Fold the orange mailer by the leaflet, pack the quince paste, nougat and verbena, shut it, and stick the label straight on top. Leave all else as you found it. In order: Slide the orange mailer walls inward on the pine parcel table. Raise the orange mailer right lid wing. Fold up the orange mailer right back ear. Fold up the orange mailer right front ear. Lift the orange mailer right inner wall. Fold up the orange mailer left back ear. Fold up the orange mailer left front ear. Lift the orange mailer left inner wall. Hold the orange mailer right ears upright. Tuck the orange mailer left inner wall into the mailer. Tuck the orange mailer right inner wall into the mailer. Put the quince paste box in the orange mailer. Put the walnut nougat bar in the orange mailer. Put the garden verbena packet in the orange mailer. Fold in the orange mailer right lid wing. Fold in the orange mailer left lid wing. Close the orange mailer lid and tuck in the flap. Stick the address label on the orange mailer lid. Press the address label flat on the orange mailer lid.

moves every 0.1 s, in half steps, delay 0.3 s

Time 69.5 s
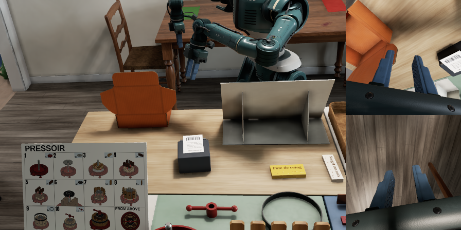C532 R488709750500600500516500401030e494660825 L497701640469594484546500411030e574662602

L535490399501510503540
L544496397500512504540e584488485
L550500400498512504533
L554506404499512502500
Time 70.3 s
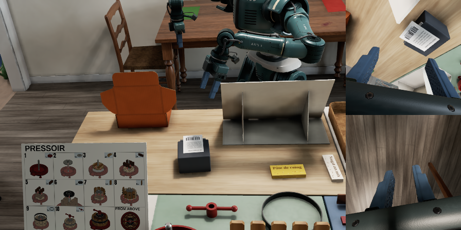C532 R488709749500600500516500401030e494660825 L512697597463592491530503405078e606660595

L574532426499510502500
L577536430498512504500
L581540431498512504500
L581546439499512502500
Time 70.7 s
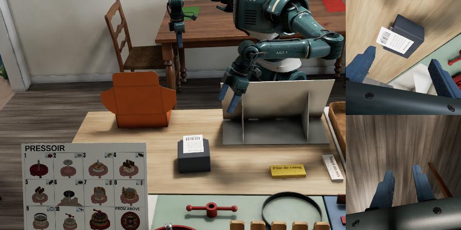C532 R488709749500600500516500401030e494660825 L527702578460591494522503402084e622658597

L580550442499512502500
L581556448497514501500
L580560454496514503500
L579566460496514503500
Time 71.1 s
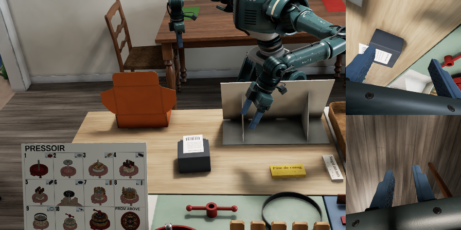C532 R488709749500600500516500401030e494660824 L545711563457590498512503401084e634656600

L578570466497514501500
L573576472497514501500
L564576481496514503500
L540550489
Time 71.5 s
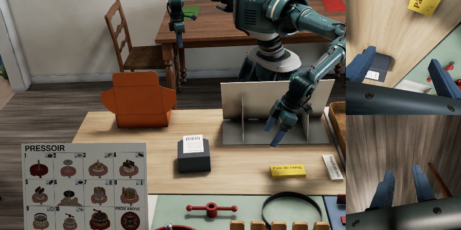C532 R488709749500600500516500401030e494660824 L565727552456590501501502400084e639654603

hold
L502500501
L499500502500502500500
L500500500
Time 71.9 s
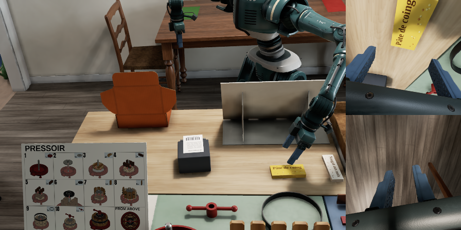C532 R488709749500600500516500401030e494660824 L576739548454589503493500400084e638656602

hold
hold
hold
L499500502
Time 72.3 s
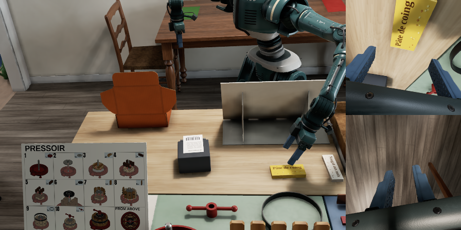C532 R488709749500600500516500401030e494660824 L576739548455589504492500400084e638656602

hold
L499500502
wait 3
L501532498
L504564497
L501570498500498500500
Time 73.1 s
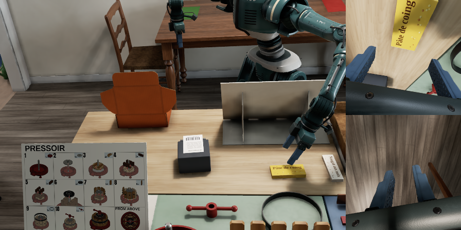C532 R488709749500600500516500401030e494660824 L576739549454589504492500400084e638656602

L501556498
L501546498
L500540500500500500467
L500524500
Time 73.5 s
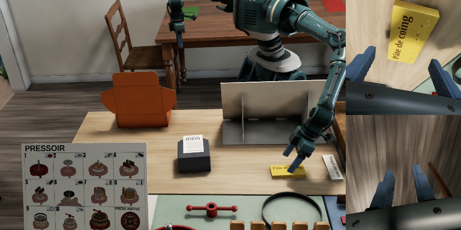C532 R488709749500600500516500401030e494660824 L576751548454589503493500400084e633662600

L500508500
hold
hold
hold
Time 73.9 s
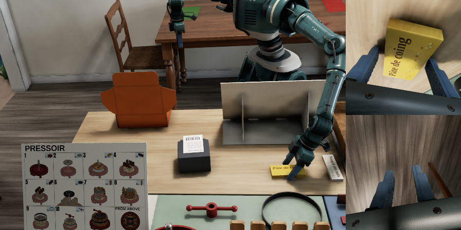C532 R488709749500600500516500401030e494660824 L576758548454589503493500400065e631665600

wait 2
L500464500500500500490
L499424502
L493406505
L483408516500500500500
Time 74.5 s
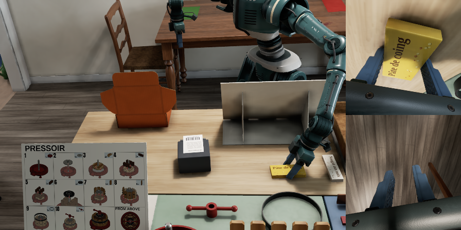C532 R488709749500600500516500401030e494660824 L576758548454589503493500400057e631665600

L468408526
L455406540
Re502500501 L448408548497502501500e527482514
L445410550
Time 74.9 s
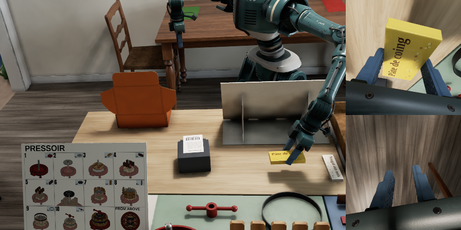C532 R488709749500600500516500401030e494660824 L574738551455589503493500400057e640654603

L445414555
L445418559
L443418563499500502500
L442422564
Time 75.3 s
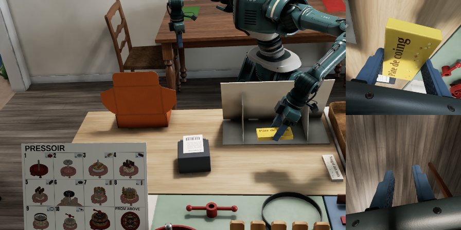C532 R488709749500600500516500401030e494660824 L563720560455589502493498400057e644651605

L442426569500502500500
L443430572500502500500
L443434576
L442438578
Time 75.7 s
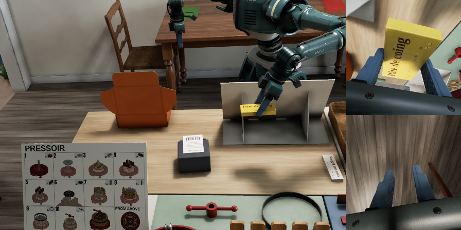C532 R488709749500600500516500401030e494660824 L549700575454589501493497400057e643651605

L440444581499502502500
L439450583e432514474
L439456588500500500500e421508475
L438462589e412506479
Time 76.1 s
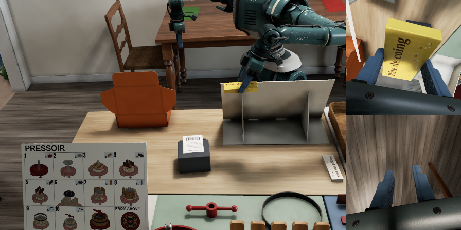C532 R488709749500600500516500401030e494660824 L537685592454589500492497400057e633654600

L435468590e400506484
L435476590500502500500e396502491
L434486592
L432494593
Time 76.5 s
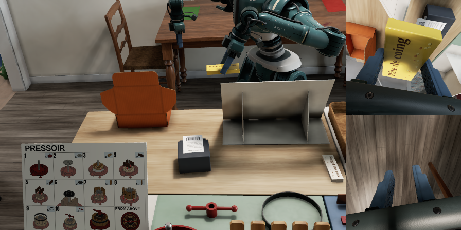C532 R488709749500600500516500401030e494659824 L524677609454589500492496400057e619656596

L428504591
L427512588
L427522584e406502530
L425534579e411506537
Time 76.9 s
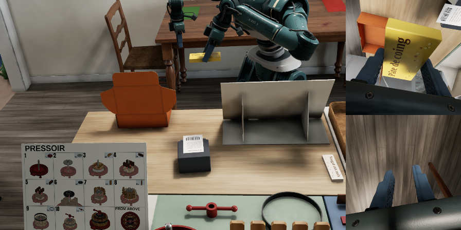C532 R488709749500600500516500401030e494659824 L510673630454589500491496400057e594656596

L423544570502502501500e418514541
L421554565
L421562556
L423568548502500501500
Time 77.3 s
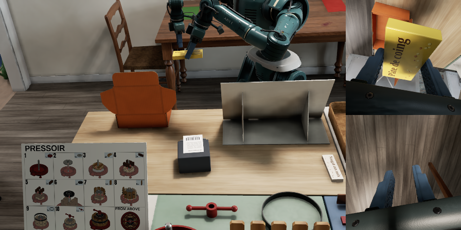C532 R488709749500600500516500401030e494659824 L493678648454589500491495400057e572657603

L424576537
L423582527502502501500
L425586518504502502500
L427588510
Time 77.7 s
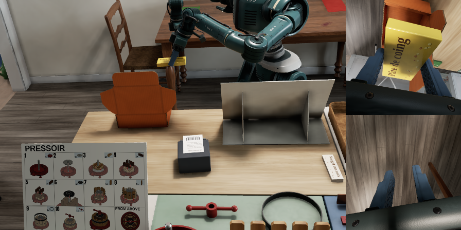C532 R488709749500600500516500401030e494660824 L474694663455589501491497400057e553664616

L427590503502500501500e469530551
L428592496503500499500e469526556
L430594491
L437588487502500501500
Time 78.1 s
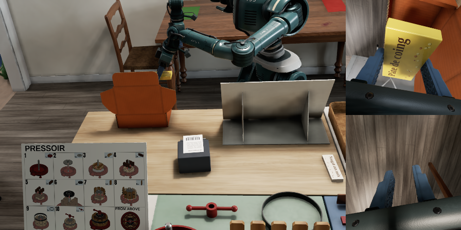C532 R488709749500600500516500401030e494660824 L457713667455589503490499401057e545672628

L461554489
hold
hold
hold
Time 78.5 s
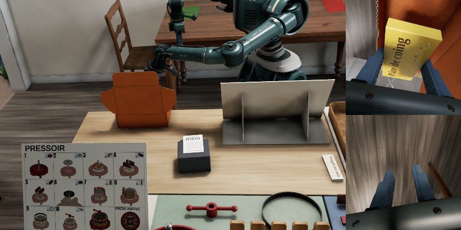C532 R488709749500600500516500401030e494660824 L444730666456589505490500401057e539677639

hold
L500500500
L499520497
L497554494
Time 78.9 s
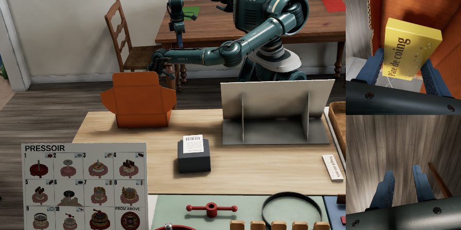C532 R488709749500600500516500401030e494660824 L442733666455589505490500401057e539677641

L498580490
L498584490
L499572493
L499558497
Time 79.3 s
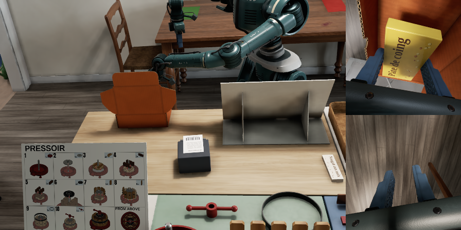C532 R488709749500600500516500401030e494660824 L442741665455589505490500401057e539680643

L498540499499500502514
L500518500
L501506498500500500500
hold
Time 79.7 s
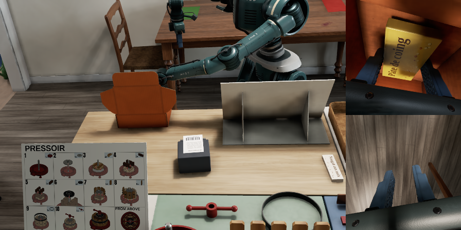C532 R488709749500600500516500401030e494660824 L442756664455589505489500401062e538686652

hold
hold
L500500500
L500494500
L500458504
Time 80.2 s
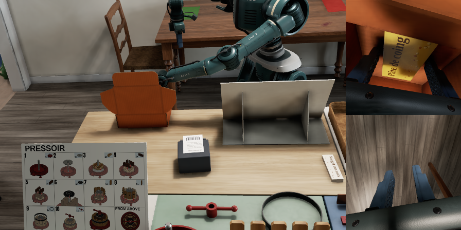C532 R488709749500600500516500401030e494660824 L442757663455589505489500401071e538687652

L501418507e503468450
L503402508
L508406506501500498483
L521410507501498498500
L539418507502494496500
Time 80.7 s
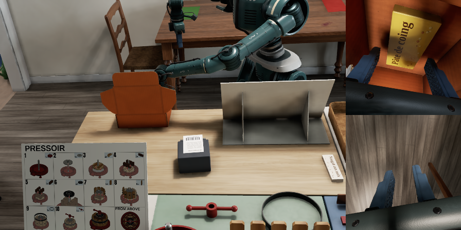C532 R488709749500600500516500401030e494659824 L442745664454589505490500401071e539681644

L565428505503488495500
L586434504503486495500e538480432
L598438499505484494500e542478432
L599442491506482492500
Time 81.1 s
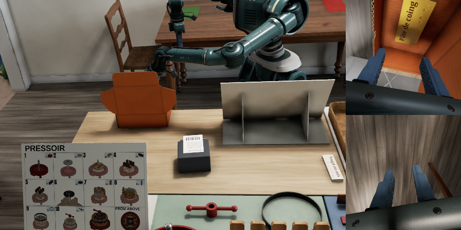C532 R488709749500600500516500401030e494659825 L447728666455589504492501400054e541677636

L599444484506482492500
L597444478505482491500
L594444470505480491500
L594446463506480492500
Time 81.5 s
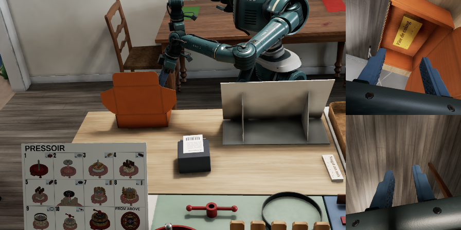C532 R488709749500600500516500401030e494659825 L470712665459591501506504400054e554672618

L593448456506480492500
L592450449505480491500e567470454
L590456443507480490500
L589458438507478490500
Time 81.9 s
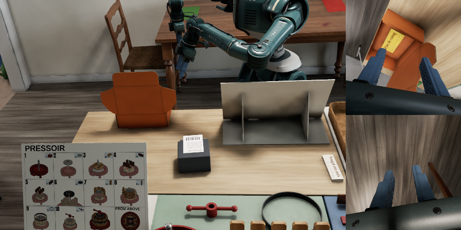C532 R488709749500600500516500401030e494659825 L488701659463593499519507402054e562669610

L586462434507478490500
L584464429507478490500
L582470425507478490500
L582476421506478492500
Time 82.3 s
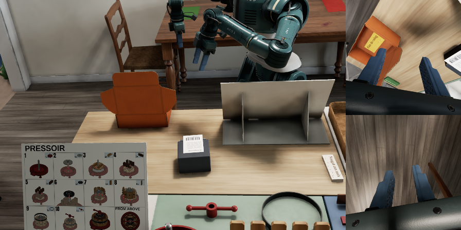C532 R488709749500600500516500401030e494660825 L510690644469595498537510408054e584662599

L579482417508478493500
L577486416509478491500
L576490413507478490500
L576496413507478490500
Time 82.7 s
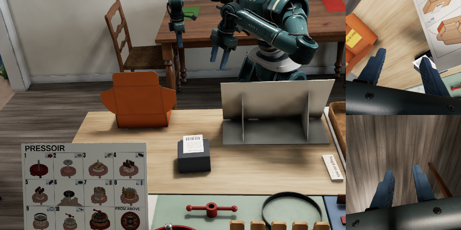C532 R488709749500600500516500401030e494660825 L529683627474597498553512416054e607659595

L576504413509478491500
L575510413508478493500
L575516413507476490500
L573522416507476490500
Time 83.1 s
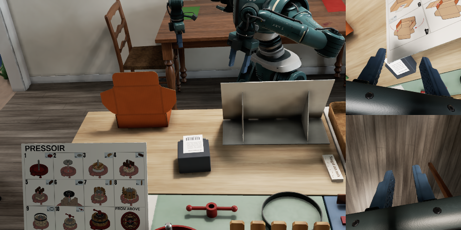C532 R488709749500600500516500401030e494660825 L544682611480598500565513425054e623656597

L573530416506478492500
L573536421506478492500
L574544423507478490500
L572550427509478491500
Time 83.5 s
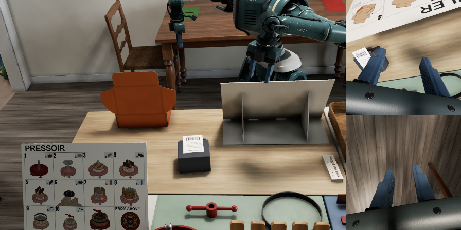C532 R488709749500600500516500401030e494660825 L562686589487599504580513441054e642651604

L570556430509478491500
L570560435507478490500e507502504
L572566440506480492500e505504503
L570572444506480492500
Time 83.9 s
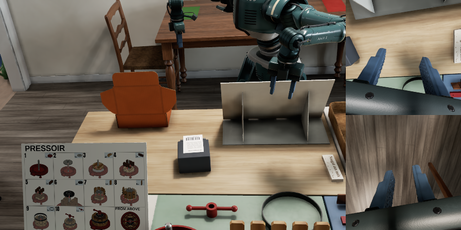C532 R488709749500600500516500401030e494660825 L578696572492599510589512456054e647648607

L570578451507480490500
L568582456507480490500
L567584463506480492500
L567586467506482492500
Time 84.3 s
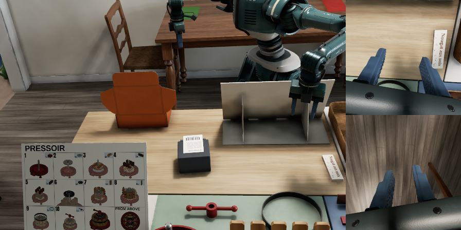C532 R488709749500600500516500401030e494659825 L595712559497599515596507472054e646649606

L565588471506482492500
L561584473504484493500
L538550484502490496500
L512514495
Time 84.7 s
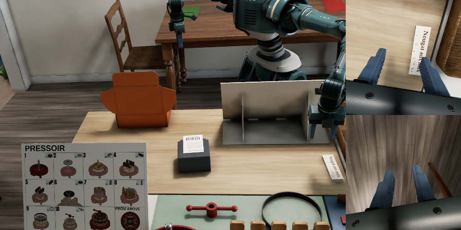C532 R488709749500600500516500401030e494659825 L608728552500598520599503485054e642652604

hold
hold
L498526499499500493500
L498552499499500488500
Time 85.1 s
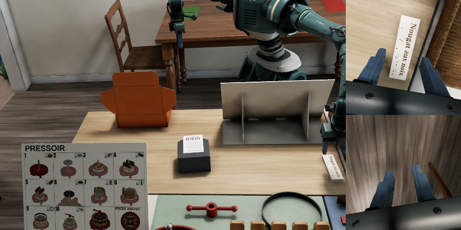C532 R488709749500600500516500401030e494659825 L616740548501597523600501493054e637656602

L499554502498500490500
L502544501499498493500
L503536499
L500534500
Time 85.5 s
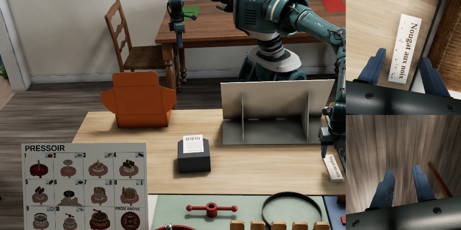C532 R488709749500600500516500401030e494660824 L616745548505597522600496493054e634659601

L500530500
L503526499500502500479
L501516498
L500506500
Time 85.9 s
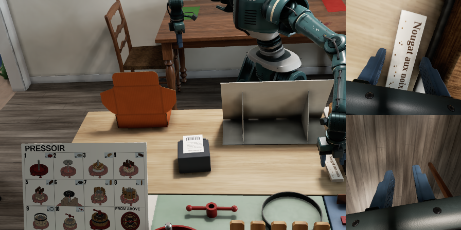C532 R488709749500600500516500401030e494659824 L616755548508597522600493493054e629665599

hold
hold
hold
hold
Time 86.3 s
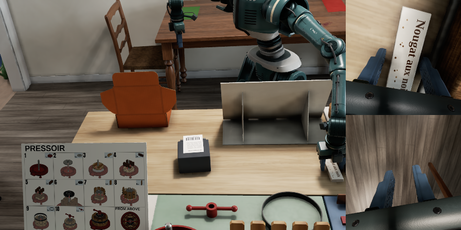C532 R488709749500600500516500401030e494659824 L617758548508597522599493493054e628667599

hold
hold
hold
L498472499500500500490
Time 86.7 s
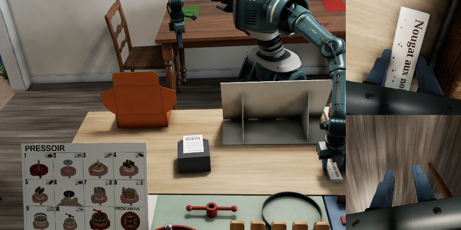C532 R488709749500600500516500401030e494659824 L617758548508597522599493493040e628667599

L496444500
L496430503
L492426503
L482420504501506503500
L469416508502516505500
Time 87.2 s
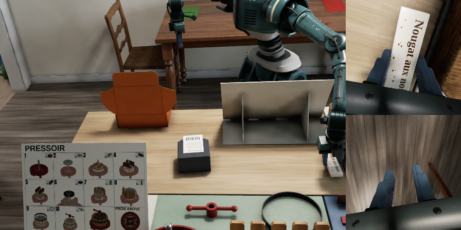C532 R488709749500600500516500401030e494659824 L616748548509597522599493493039e633661600

L451416515503528511500
L438414520503538515500
L435414525503544515500
L434414531502546517500
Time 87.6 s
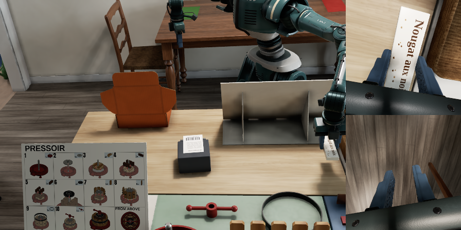C532 R488709749500600500516500401030e494660824 L611732550507597522599496484039e638655602

L438418538501548516500
L439418545498550517500
L440422550498550517500
L444424556496550516500
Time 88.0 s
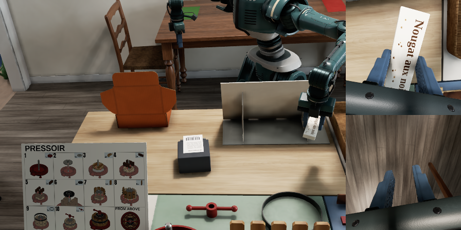C532 R488709749500600500516500401030e494660824 L596713556503598521587508452039e640652603

L447428563494550515500
L448432570493552514500
L449438577491554513500e501504498
L452446583489554512500e497506496
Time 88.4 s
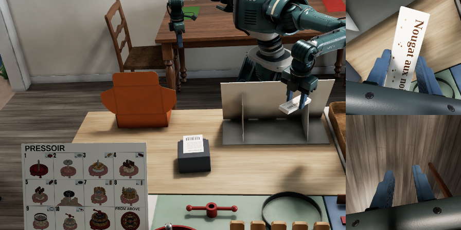C532 R488709749500600500516500401030e494660824 L582694569498598517557515419039e643650605

L454456589489554512500e494504495
L455464596488556510500
L455476600487556507500
L456488601487554504500
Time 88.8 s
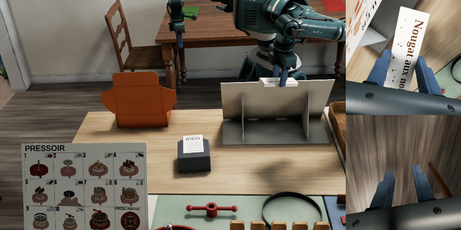C532 R488709749500600500516500401030e494660824 L571681588494599510517511402039e642651604

L455502600486552502500
L452516601485552499500
L450530596486548497500
Re500502500 L450542589488546494500e402514476
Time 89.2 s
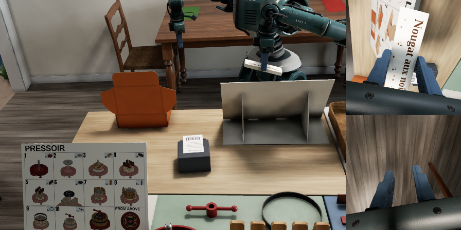C532 R488709749500600500516500401030e494660824 L562678610493600501475499403039e634652600

L447554581488544492500
L443560574489540490500e383520491
L442568564492538489500e388504503
L439574556493536487500e393496510
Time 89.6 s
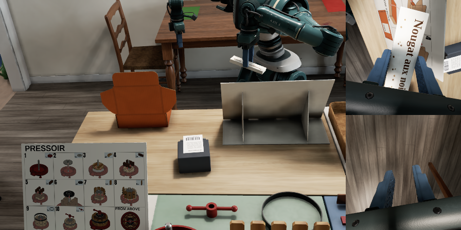C532 R488709749500600500516500401030e494660824 L552685628496600493445492417039e619655596

L439580545494530486500e399504517
L437582535494526486500e404520525
L436584532494526486500e406534534
L438580529494524486500e415536537
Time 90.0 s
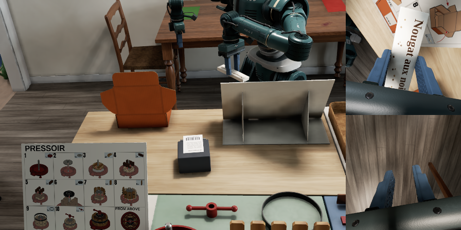C532 R488709749500600500516500401030e494660824 L537703643504599485422494438039e587657597

L462550516497514492500e450520526
hold
hold
hold
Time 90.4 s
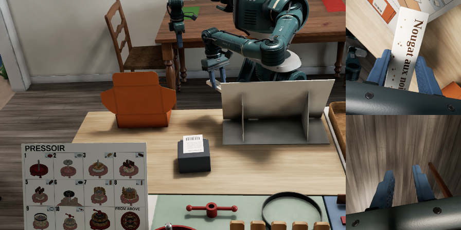C532 R488709749500600500516500401030e494660824 L525719649511597480412500452039e570663604

L498500499
hold
hold
B501497503
